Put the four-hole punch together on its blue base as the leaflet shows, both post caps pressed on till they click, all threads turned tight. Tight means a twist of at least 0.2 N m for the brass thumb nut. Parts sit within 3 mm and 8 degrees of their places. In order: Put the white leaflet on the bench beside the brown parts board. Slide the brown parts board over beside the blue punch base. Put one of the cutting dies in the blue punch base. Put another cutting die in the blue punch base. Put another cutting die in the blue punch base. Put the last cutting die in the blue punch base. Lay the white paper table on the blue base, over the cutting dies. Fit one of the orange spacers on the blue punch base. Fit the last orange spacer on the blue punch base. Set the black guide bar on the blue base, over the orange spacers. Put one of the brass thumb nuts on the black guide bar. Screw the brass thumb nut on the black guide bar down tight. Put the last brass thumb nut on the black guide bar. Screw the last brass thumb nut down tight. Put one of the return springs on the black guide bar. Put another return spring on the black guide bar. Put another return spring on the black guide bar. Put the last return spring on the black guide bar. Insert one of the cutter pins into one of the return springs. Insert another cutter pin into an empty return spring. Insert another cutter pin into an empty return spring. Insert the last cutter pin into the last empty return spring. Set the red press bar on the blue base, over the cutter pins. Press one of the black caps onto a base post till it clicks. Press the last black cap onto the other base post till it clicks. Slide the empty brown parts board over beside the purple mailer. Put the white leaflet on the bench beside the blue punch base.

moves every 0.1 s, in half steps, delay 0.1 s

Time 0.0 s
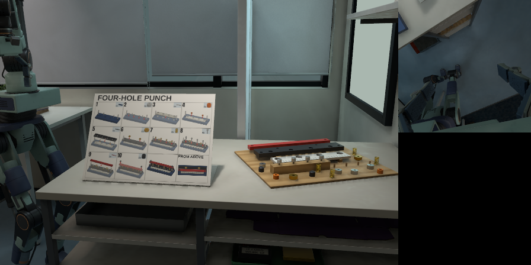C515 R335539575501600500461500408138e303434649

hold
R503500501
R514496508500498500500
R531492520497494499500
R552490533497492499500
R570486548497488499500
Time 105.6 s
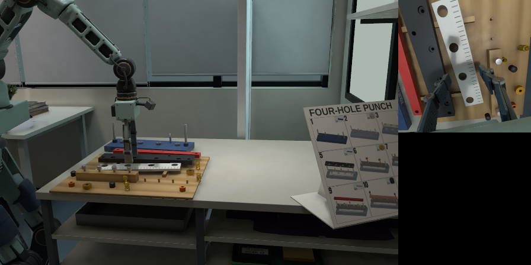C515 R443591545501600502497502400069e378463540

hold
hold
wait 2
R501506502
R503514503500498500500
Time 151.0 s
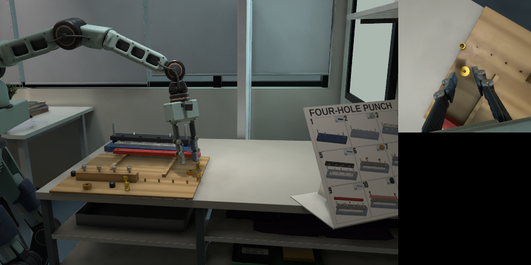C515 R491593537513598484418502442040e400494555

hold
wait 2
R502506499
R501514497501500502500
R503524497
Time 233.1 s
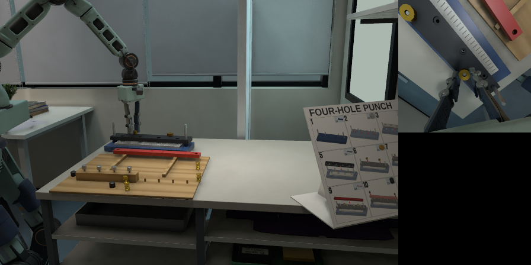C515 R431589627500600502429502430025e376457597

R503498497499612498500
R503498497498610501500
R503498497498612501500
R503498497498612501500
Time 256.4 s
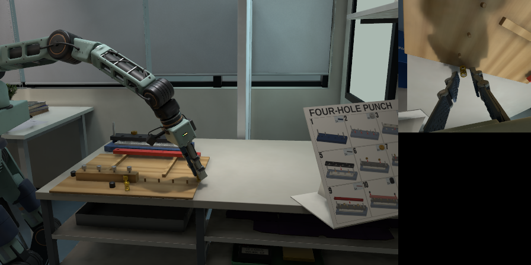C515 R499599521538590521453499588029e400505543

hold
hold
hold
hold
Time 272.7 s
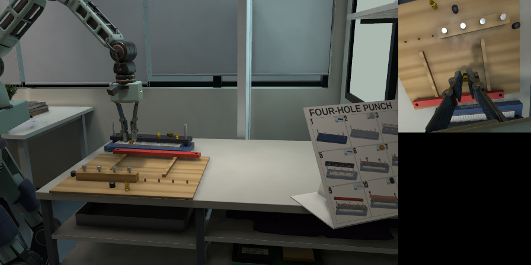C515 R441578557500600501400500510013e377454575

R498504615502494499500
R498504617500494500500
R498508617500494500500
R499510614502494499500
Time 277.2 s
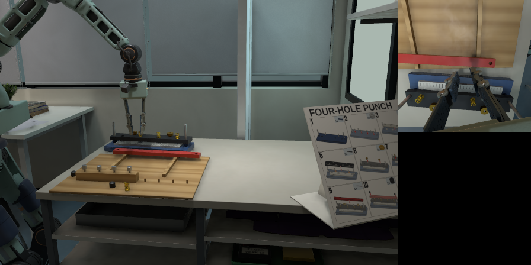C515 R441581587500600501400500490029e374454591

R506504377498490501500
R506506377498488501500
R506508384500488500500
R507508379500490500500
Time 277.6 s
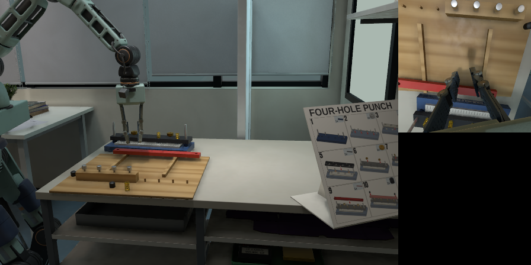C515 R443582561500600501402500482029e378455578

R507510381500490500500
R505512380498488501500
R505514380498488501500
R505516382499490498500
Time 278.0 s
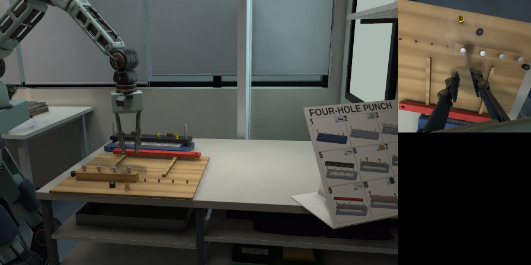C515 R444584534500600501404500473029e382459564

R506520388499490498500
R506522399499490498500
R506522421498492501500
R502518450
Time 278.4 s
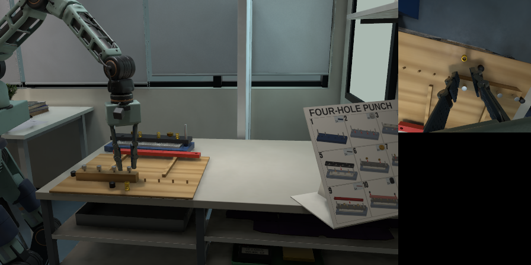C515 R446589511500600502406501466029e385467549

R500516472499498498500
R500508489
R500502496
hold
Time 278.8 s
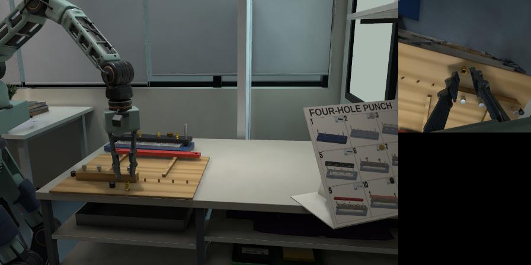C515 R446591506500600502406501465029e386471544

hold
hold
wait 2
R501506502
R503514501
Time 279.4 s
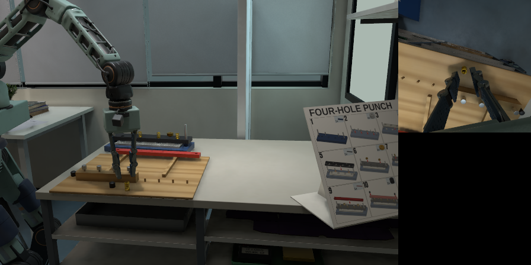C515 R446591506501600501406501465029e386471545

R503524501
R501530502
R501530502
R500522500
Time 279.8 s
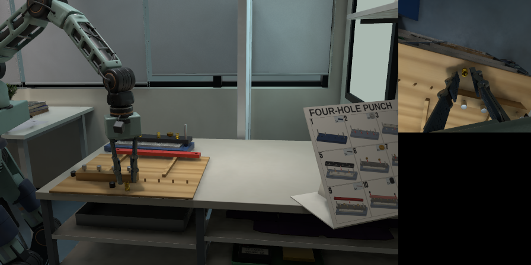C515 R447597506500600501406501465029e388474544

R500514500
R500508500
hold
R500502500
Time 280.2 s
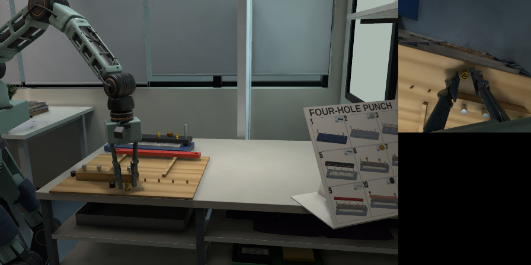C515 R447600506501600501406501465029e389476544

R500500500500500500472
hold
hold
hold
hold
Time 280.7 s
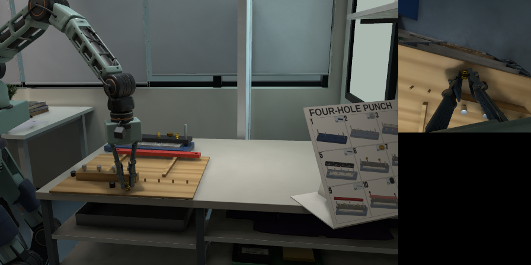C515 R447600506501600501406501465014e389476544

hold
hold
hold
R500486500
R501468502
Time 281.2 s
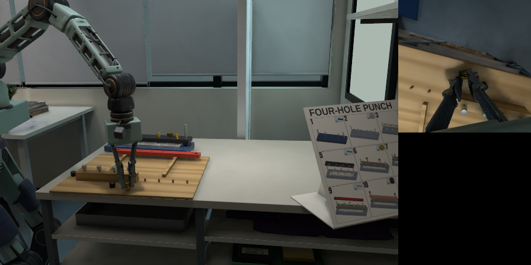C515 R447599506501600501406501465013e389476544

R498448507
R496438517
R491438542
R483448573499498503500
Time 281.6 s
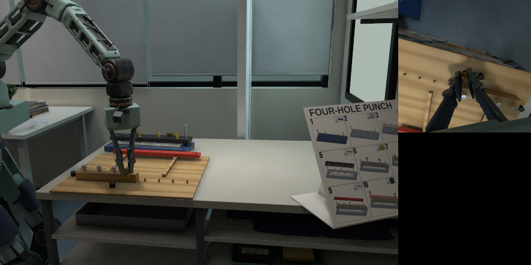C515 R446588509501600501406501465013e386469546

R479460596498494501500
R477468606501494502500
R476478608501496502500
R476484610501496502500
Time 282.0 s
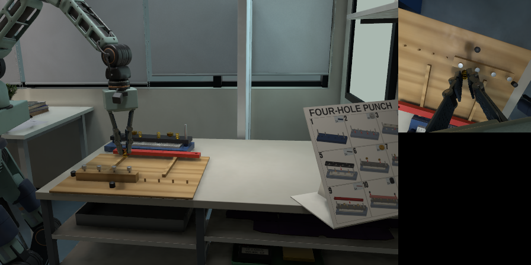C515 R442580527501600500407501462013e379457558

R478488614501494502500
R476490615
R477494612503496501500
R475496613502494499500
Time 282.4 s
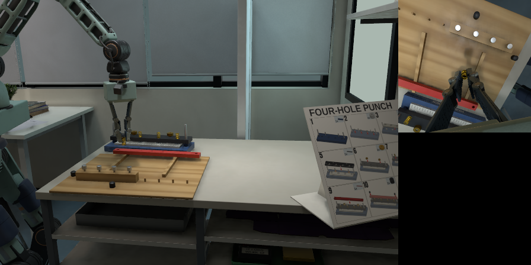C515 R436577554500600500409500459013e373450570

R475500611500494500500
R476502610501496502500e481488540
R477504612501496502500e485492538
R478504614503496501500
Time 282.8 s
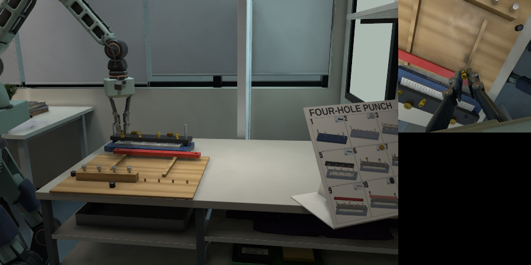C515 R431577575500600500410500455013e368446580

R475508613500494500500
R476510610500494500500
R476516610502496499500
R478520603502496499500
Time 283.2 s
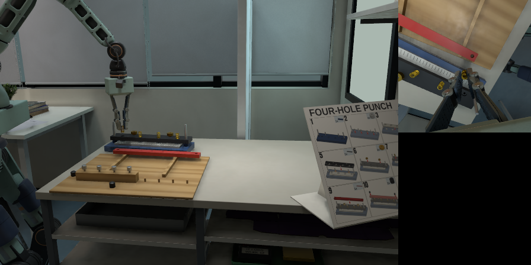C515 R424579603500600500412500452013e365446591

R482524586502496499500
R486526568
R491524542503498501500
R495520521
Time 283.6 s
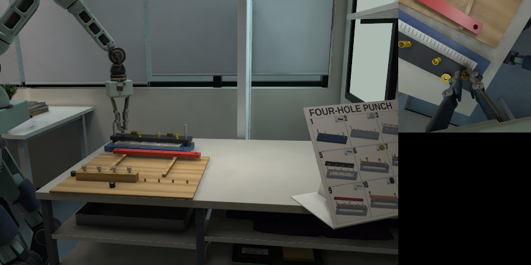C515 R420584620500600500413500450013e365449600

hold
hold
hold
R500500500
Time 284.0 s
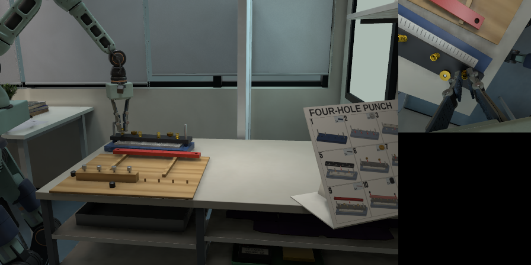C515 R420586622500600501414500449013e366451601

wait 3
R497504499
R496506500
R496506500
R500506500
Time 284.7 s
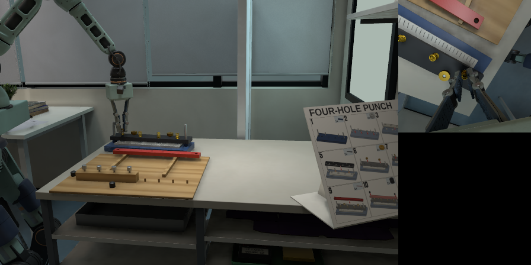C515 R419587622499600501414500449013e366451601

R500508500
R500510500
hold
R500502500
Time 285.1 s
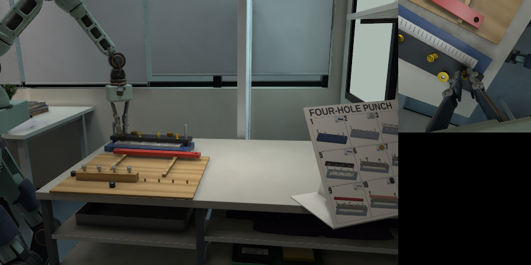C515 R419589622499600501414500449013e367452602

hold
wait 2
R500500500498500501515
hold
hold
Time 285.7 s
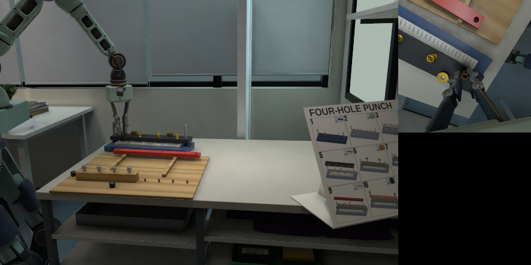C515 R419589622499600501414500450016e367452602

hold
hold
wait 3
R500488500
R500474496
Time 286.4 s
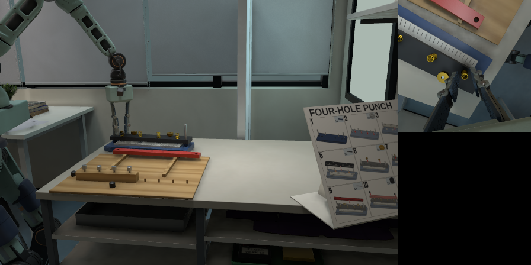C515 R419589622499600500414500449029e367452602

R506468476
R512470453
R518474426
R523480405500502500500
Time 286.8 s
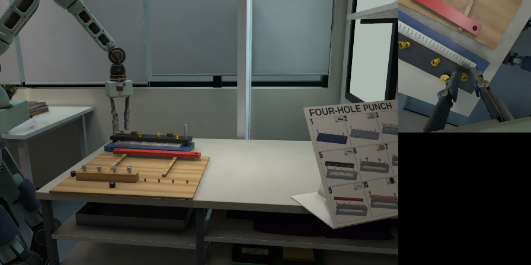C515 R421583617499600500414500449029e365449599

R527486393
R526490391
R528494390
R528496390499502498500
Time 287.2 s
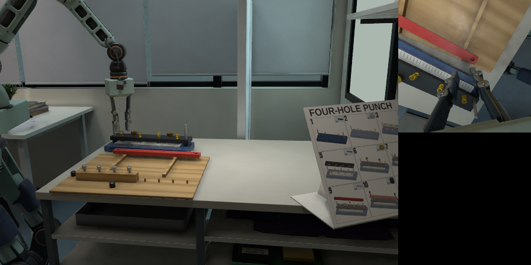C515 R426579595500600501413500450029e366447588

R526500391
R526500391
R528502390
R527504393500502500500
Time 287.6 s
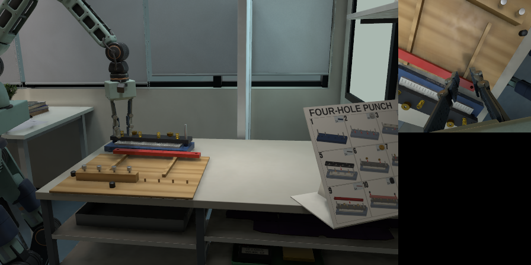C515 R432579574500600501413501451029e370448577

R527506393
R527506393
R527510393497502499500
R525512398
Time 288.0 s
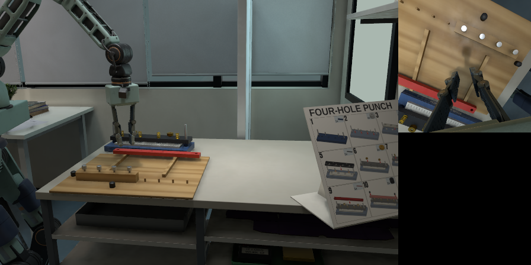C515 R439580547500600501412501452029e376453566

R522514414
R517516429
R510518455
R505514479
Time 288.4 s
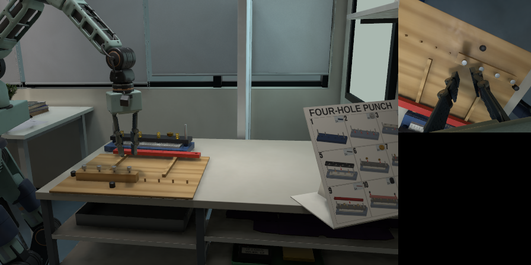C515 R444583528500600501412501452029e381460557

R503508492
hold
R500500500
hold
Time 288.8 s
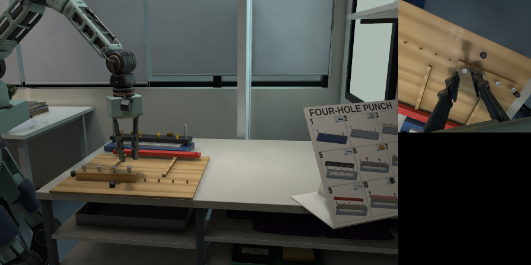C515 R445585525501600500412501452029e383462555

hold
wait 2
R500508500503502501500
R500516500
R501526497502500499500
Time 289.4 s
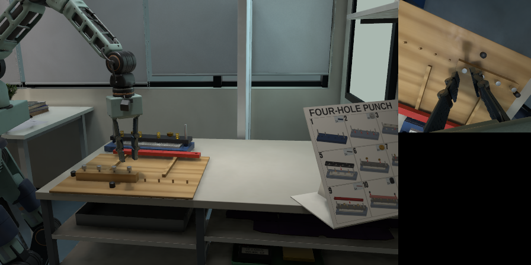C515 R445585525501600500412501453029e383462555

R500530500502500499500
R500528500
R500522500
R500516500
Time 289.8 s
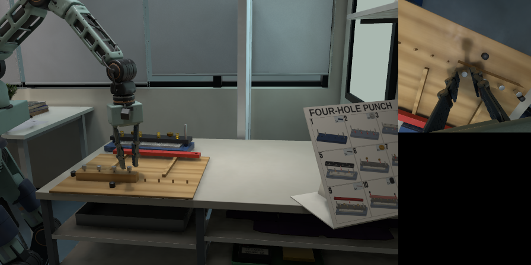C515 R445591525500600502412501453029e385465553

R500510500
hold
hold
R500500500500500500472
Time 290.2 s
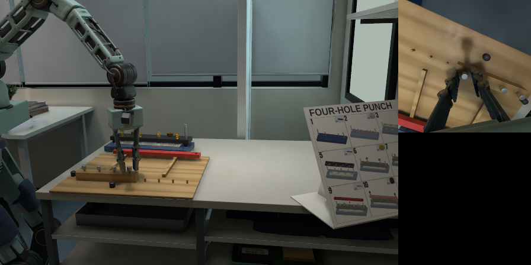C515 R445594525501600502412502453029e386466553

hold
hold
hold
hold
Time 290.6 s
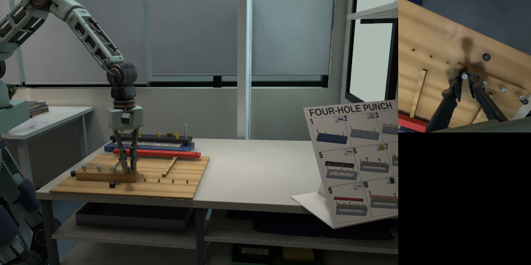C515 R445594525501600502412502453015e386466553

hold
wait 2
R500484500
R500466500
R500446500
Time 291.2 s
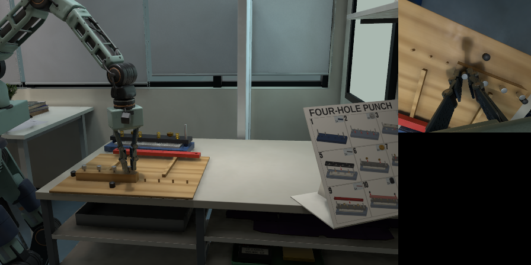C515 R445593525501600502412501453014e385466553

R501436502
R506440515
R516452535
R527464564
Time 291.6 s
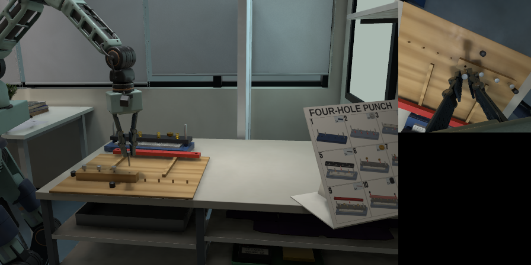C515 R446580526501600502412502453014e381459555

R539470588
R544478601498500501500
R545482605
R543488605
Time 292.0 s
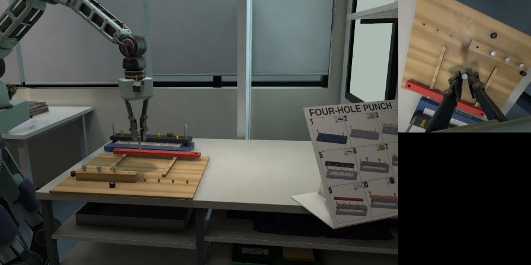C515 R453573544500600502412501453014e381458565

R543490605
R545492605
R547494608
R546496607
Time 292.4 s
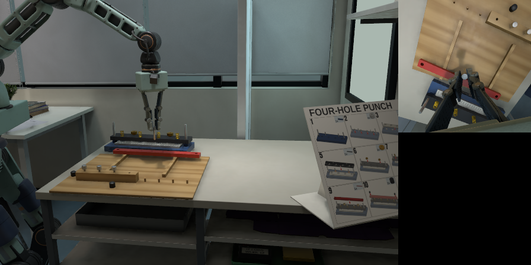C515 R462571567500600501412500453014e385462576

R546498607
R545502605
R542506602
R536510587
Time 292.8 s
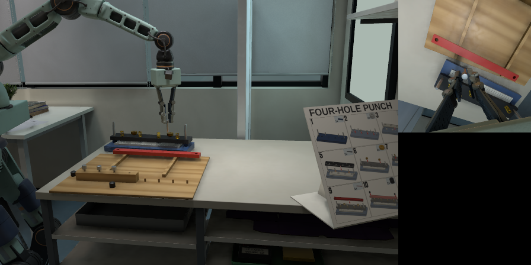C515 R470570587499600501412500453014e390470586

R529514570
R519516544
R511514523
R505508509
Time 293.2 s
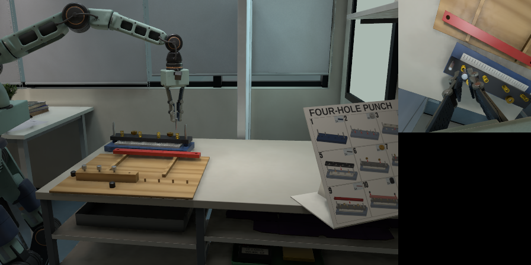C515 R478573605499600501412500453014e394481592

hold
hold
hold
hold
hold
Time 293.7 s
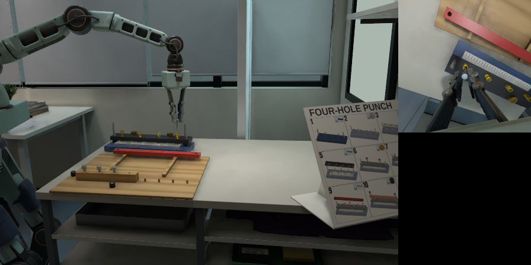C515 R478574607500600502412501453014e395482593

hold
R496504500
R496510500
R498508501
R498506501
R498510501
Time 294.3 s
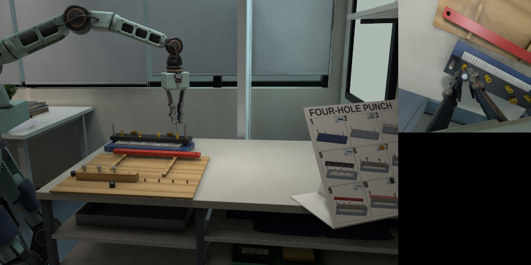C515 R478575606500600502412501453014e394482593

R500516500
R500522500
R500524500
R500520500
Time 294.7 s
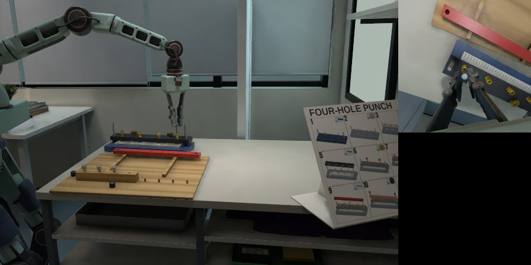C515 R478578607500600502412501453014e395483593

R500516500
R500514500
R500512500
hold
